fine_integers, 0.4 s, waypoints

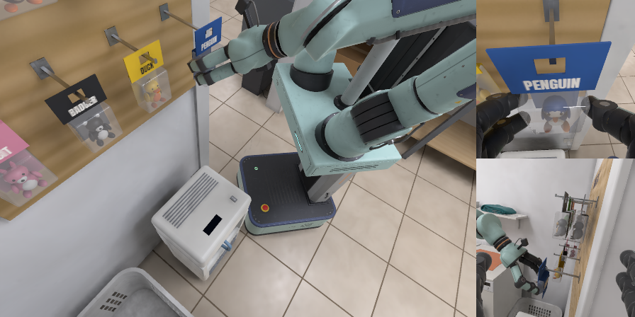R 378 -142 1424, 55 83 -7, 83 -55 8, 152, tips 0 -92 177, 15 90 178, -15 90 178. L 491 91 1209, 56 -56 -61, -70 -71 0, 64, tips 0 43 176, 15 -44 178, -15 -44 178. Camera 540 574 1553, -17 -52 -84, -98 15 11
37765,-14199,142374,-16758,-9854,-16313,15230,0,-9176,17672,1517,9013,17823,-1517,9014,17823,49050,9061,120950,23647,-9715,11547,6419,0,4311,17617,1517,-4350,17813,-1517,-4366,17805

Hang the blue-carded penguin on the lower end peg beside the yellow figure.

37735,-14185,142389,-16754,-9864,-16317,15230,0,-9174,17672,1517,9012,17824,-1517,9012,17824,50186,7727,120544,23659,-9655,11757,4938,0,2262,17165,1517,-2760,17585,-1517,-2775,17578
